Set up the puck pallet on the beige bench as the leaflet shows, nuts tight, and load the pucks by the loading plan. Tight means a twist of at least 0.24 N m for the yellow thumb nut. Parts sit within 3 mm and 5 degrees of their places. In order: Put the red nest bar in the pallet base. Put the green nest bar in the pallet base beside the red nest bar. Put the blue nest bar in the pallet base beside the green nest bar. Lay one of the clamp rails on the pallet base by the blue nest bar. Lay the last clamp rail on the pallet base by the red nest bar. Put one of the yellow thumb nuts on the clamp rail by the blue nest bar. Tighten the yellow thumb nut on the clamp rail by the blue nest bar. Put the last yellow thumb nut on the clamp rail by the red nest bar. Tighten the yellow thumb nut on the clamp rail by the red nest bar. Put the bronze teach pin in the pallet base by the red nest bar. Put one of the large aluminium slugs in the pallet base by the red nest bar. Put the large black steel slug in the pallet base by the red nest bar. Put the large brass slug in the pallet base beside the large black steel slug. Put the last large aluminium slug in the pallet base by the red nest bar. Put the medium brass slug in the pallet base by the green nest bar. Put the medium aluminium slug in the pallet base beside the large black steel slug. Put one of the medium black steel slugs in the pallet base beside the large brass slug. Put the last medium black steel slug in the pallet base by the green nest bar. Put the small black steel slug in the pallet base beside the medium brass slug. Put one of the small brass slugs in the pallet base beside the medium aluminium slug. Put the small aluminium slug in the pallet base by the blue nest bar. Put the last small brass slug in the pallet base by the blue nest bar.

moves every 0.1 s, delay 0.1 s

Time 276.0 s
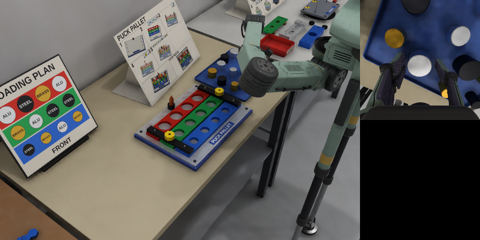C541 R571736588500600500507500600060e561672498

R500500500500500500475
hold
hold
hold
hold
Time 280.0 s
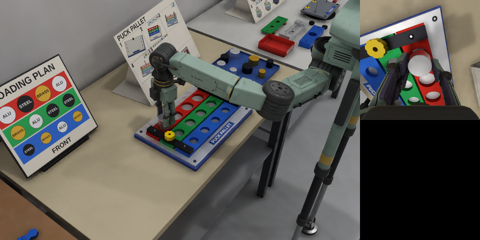C541 R489729515500600500442500582045e572682481

R500511500
R501506500
hold
R500501500
hold
R500501500500500500512
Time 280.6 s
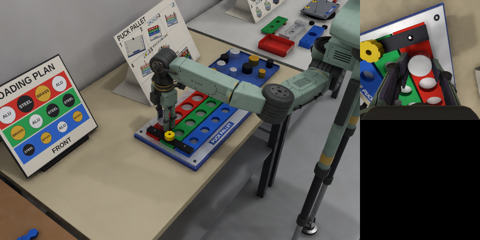C541 R489731515500600500442500581044e572684481

hold
hold
hold
R500498500
R500490500
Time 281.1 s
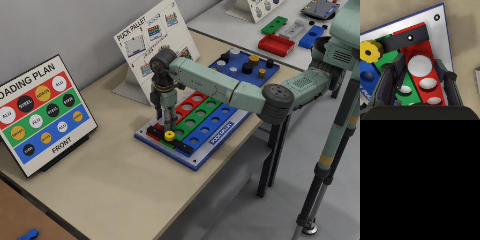C541 R489731515500600500442500581057e572684481

R501481501500500500504
R508473509
R516471518500499500500
R525479529500498500500
R532488536
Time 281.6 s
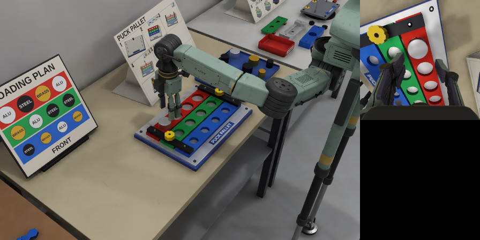C541 R495719522500600500441500581061e574677481

R536496540500498499500
R535499539500498499500
R536500540500498499500
R535500539500498499500
R535500540501498500500
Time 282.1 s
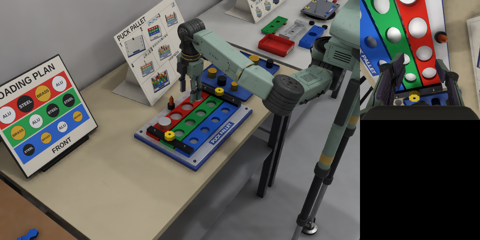C541 R514718543500600499438501578061e576674480

R536500541501498500500
R536500541501498499500
R536500541501498499500
R535501540501498499500
R535500540500498499500
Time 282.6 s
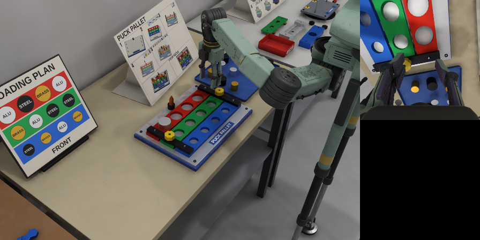C541 R534718565499600500435500576061e573670485

R535500540500498499500e489485519
R536500541501498499500
R535500539501498500500e482497524
R535500540501498500500e476504528
R535500541501498499500e476502533
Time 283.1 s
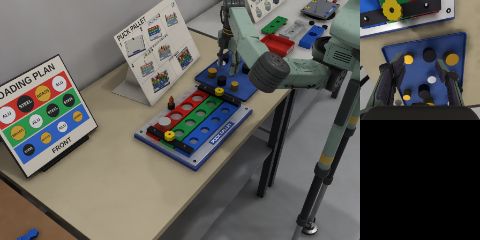C541 R552718586499600500432500573061e564665497

R536500541500498499500e474505538
R536501540500498500500e477502541
R535504539501498500500e482497542
R531509535e482505540
R526515529501499499500e483513535
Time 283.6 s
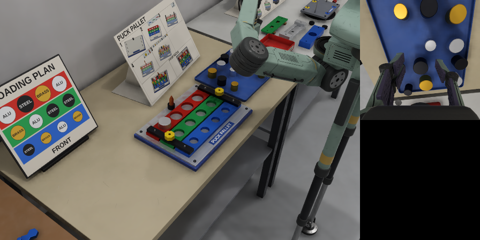C541 R571720607499600499429500571061e553666519

R516519518e490511523
R507517508e495508510
R502510502
hold
R500501500500500500500
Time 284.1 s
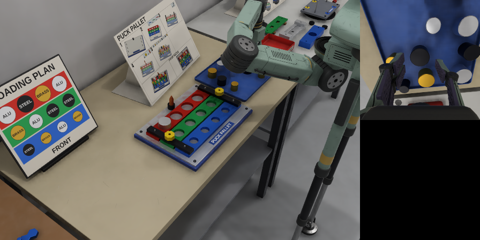C541 R576727612500600500429500570061e549669526

hold
R499501500
R499506500
R499513500
R500517500
R500518500
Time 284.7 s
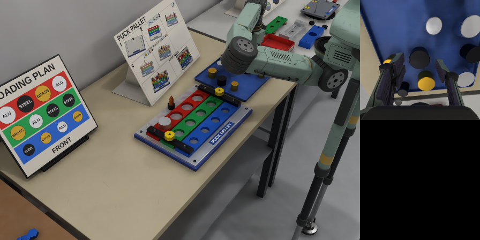C541 R575732612500600500429500570061e549671526

R500515500
R500511500
R500505500
hold
hold
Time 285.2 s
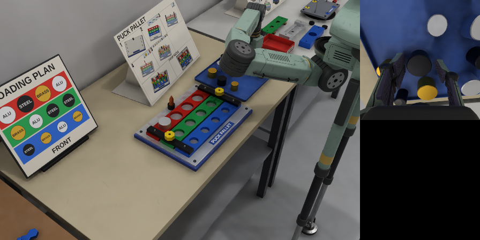C541 R575736612500600500429500570061e548674526

R500500500500500500475
hold
hold
hold
hold
hold
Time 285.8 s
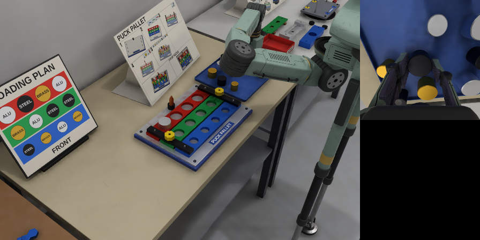C541 R575736612500600500429500570045e548674526

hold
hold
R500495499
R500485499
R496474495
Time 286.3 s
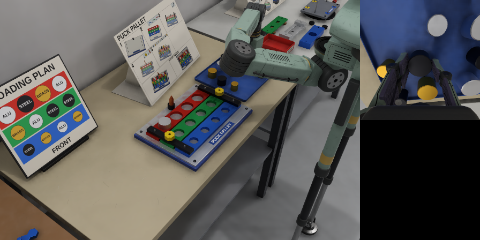C541 R575735612500600500429500570045e548672526

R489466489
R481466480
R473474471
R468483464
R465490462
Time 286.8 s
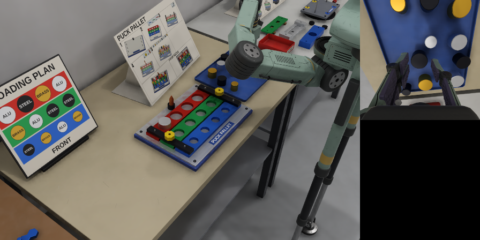C541 R566720602500600500429500570038e554671511

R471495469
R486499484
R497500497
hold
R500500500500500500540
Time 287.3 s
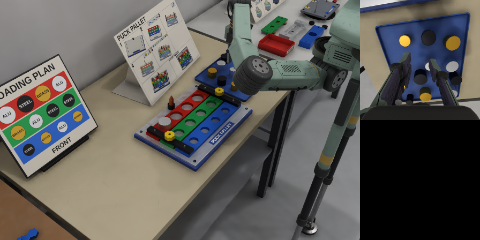C541 R557718592500600500429500570036e557673503

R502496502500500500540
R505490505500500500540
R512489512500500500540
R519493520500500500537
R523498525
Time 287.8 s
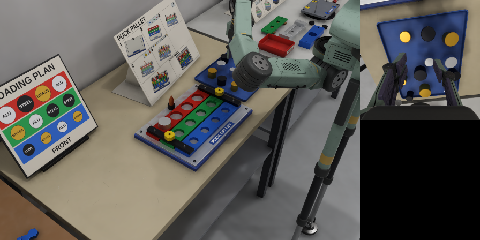C541 R560714595500600500429500570061e556670508

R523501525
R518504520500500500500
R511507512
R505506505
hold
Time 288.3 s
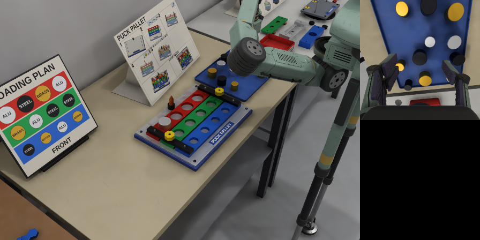C541 R569716605500600500429500570085e553667518

R500501500
hold
R500500500500500500475
R501496501500499500500
R503490503500498500500
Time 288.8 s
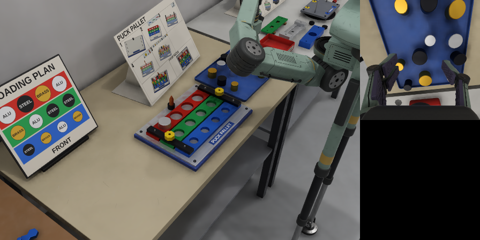C541 R570716606500600500429500570078e553666518

R505496505500496500500
R508509508500494500500
R507521507500495500500
R504526504500497500500
R502524501
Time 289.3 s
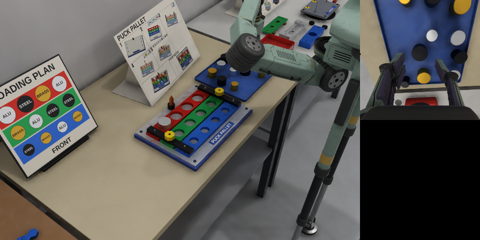C541 R572720609500600500424500565060e552666521

R501518501
R500511500
hold
hold
hold
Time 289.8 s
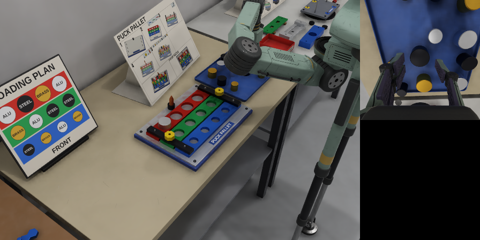C541 R573727609500600500423500564060e551668521

R500507500
R500514500
R500518500
R501518500
R500514500
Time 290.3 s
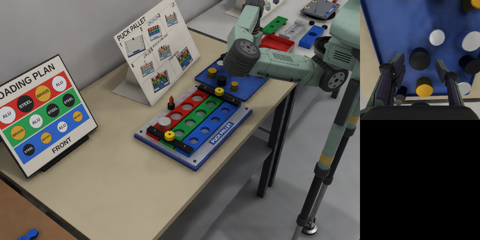C541 R573733609500600500423500564060e550671522

R500510500
R500505500
R500502500
hold
R500500500500500500475
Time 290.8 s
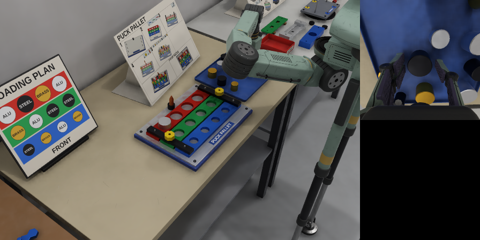C541 R573736609500600500423500564060e550672522

hold
hold
hold
hold
hold
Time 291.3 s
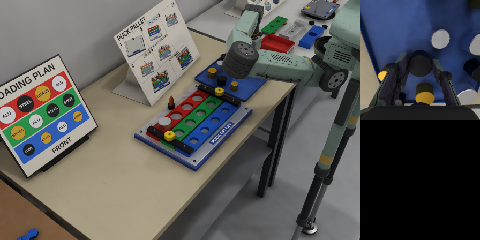C541 R573736609500600500423500564045e550672522

hold
hold
R500498500
R500491500
R498480499
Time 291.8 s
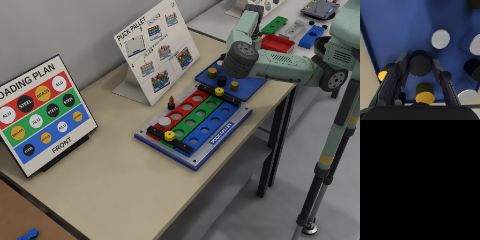C541 R573736609500600500423500564045e550672522

R493470493
R487463486
R479467477
R472474470
R467483465
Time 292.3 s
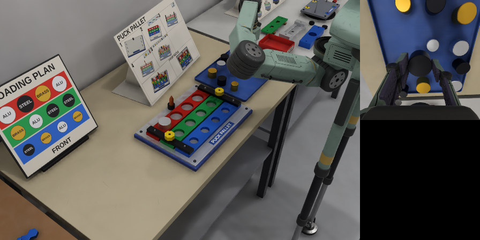C541 R566720601500600500423500564045e555669510

R466489463
R465494461
R464496461
R464498462e520500472
R464499462e523492474
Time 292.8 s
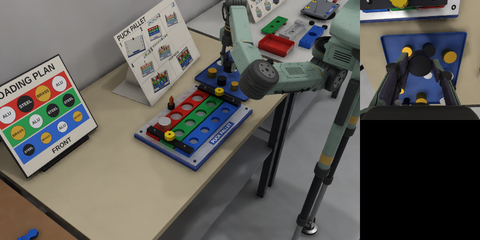C541 R547716581500600500423500564045e564674492

R465499462e519497479
R465499462e514506482
R464499462e513504485
R465499462e516491488
R465499462e514491490
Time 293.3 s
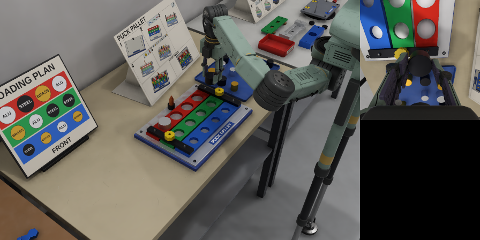C541 R528716560501600500423500564045e573673483

R464499461e508499493
R464499462
R465499463
R465498462
R466501463
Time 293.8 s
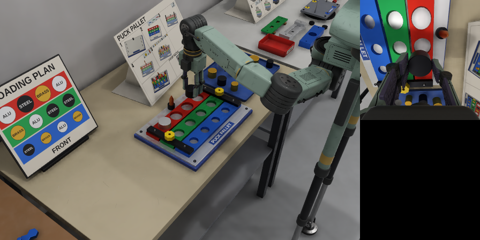C541 R509716540501600500423500564045e575675481

R473510472
R482519482
R492521492
R498518499
R500510501
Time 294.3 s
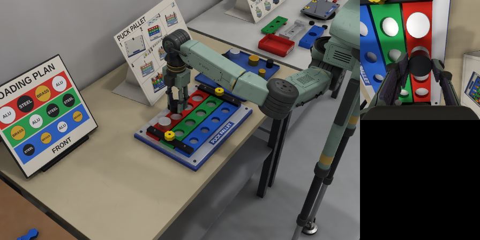C541 R499724528500600500423500564045e574680480

hold
hold
hold
hold
R500504500
R501509499
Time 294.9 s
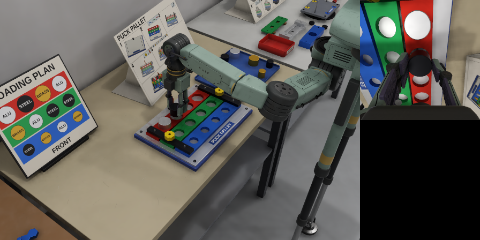C541 R499727528500600500423500564045e574681480

R501512499
R500511499
R500505500
hold
hold
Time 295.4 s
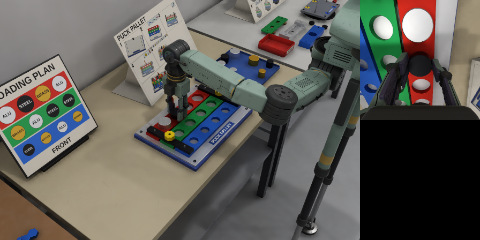C541 R499731528500600500423500564045e574683479

hold
R500501500500500500511
hold
hold
R500500500
hold
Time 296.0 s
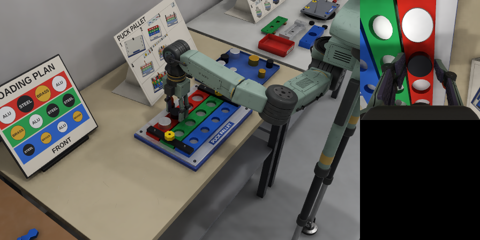C541 R499732528500600500423500564056e574683479

hold
R500494500
R500484500
R501472501500500500504
R503463503
R512466514
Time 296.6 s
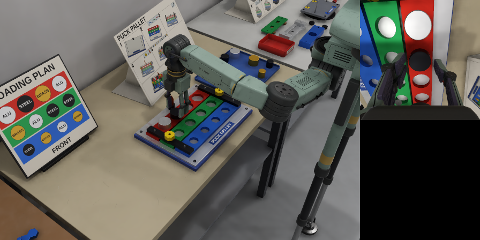C541 R499723528500600500423500564058e574678481

R525482529
R533494538
R536499541
R537500543
R537500543
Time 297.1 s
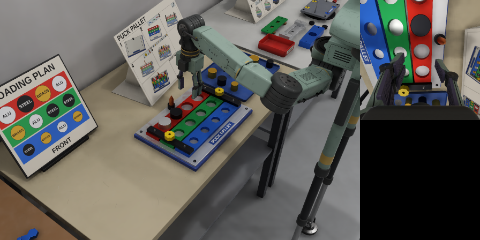C541 R514716546499600499423500564060e575673482

R536500542
R536501542
R536501542
R536500542e490487517
R537500542
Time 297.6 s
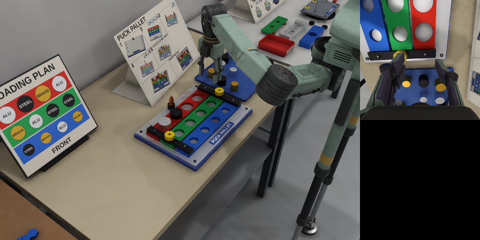C541 R534716568499600499423500564060e570668489

R536500542
R536500543
R536500542e477503530
R537500543e476504533
R536501542e480498537
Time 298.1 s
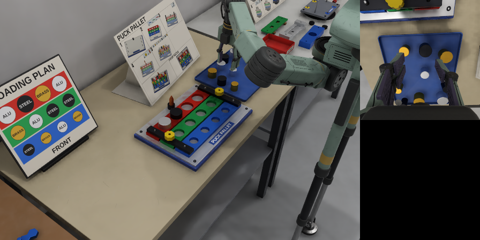C541 R553715591500600499423500564060e560664504

R537500542e478502543
R536500541e480503545
R536501542e481505550
R535503541e484507552
R533510539
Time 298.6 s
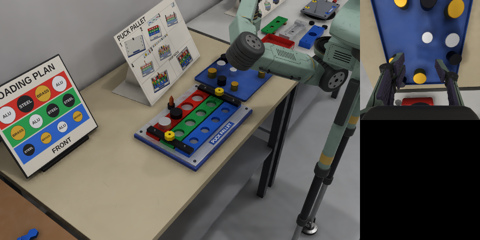C541 R573716614500600499423500564060e550665530

R529518534
R520522524
R510522512
R503517503
hold
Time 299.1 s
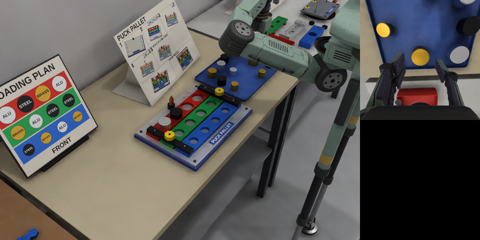C541 R584726627500600499423500564060e548667545

hold
R500500500
hold
R500504501
R500510502
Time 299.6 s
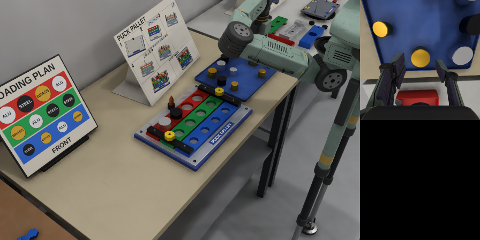C541 R584728627500600500423500564060e548667544

R500515502
R500518501
R500517500
R500513500
R500508500
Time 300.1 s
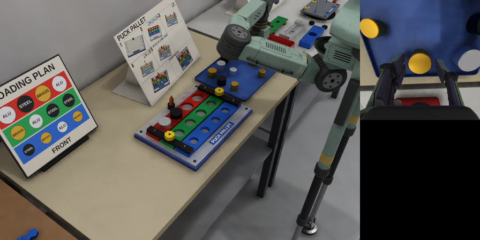C541 R584736628500600500423500564060e546671546

hold
hold
R500500500500500500475
hold
hold
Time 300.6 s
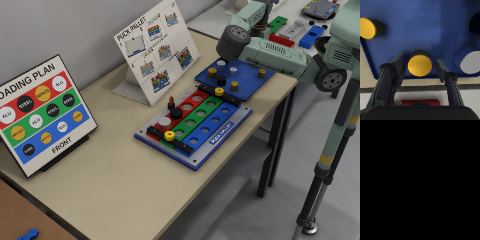C541 R584736628500600500423500564054e546671546

hold
hold
hold
hold
hold
